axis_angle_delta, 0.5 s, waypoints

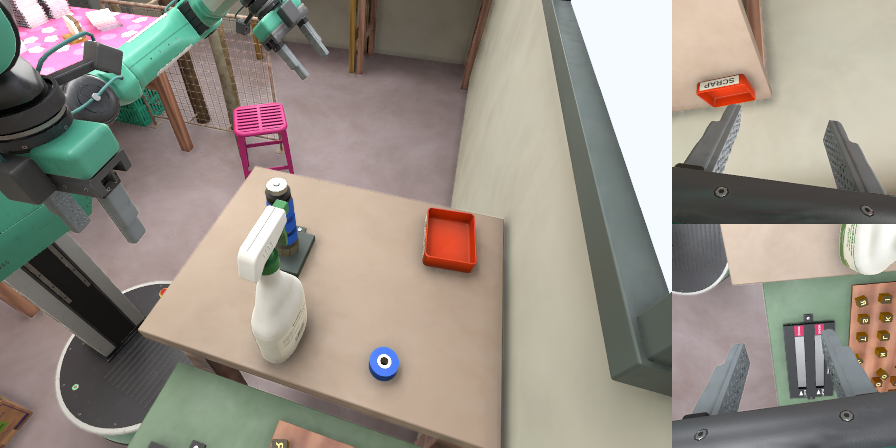R 552 -13 325, 0 0 -100, 96 26 0, 59. L 495 527 272, 65 12 -75, 7 97 21, 68. Base. Camera 892 -117 614, -31 58 -76, 89 47 0

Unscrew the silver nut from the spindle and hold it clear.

right position: 0.0 0.0 0.0
left position: 0.0 0.0 0.0; rotation: -0.43 -0.90 0.01 0.4
base: 0.8 7.3 -3.8
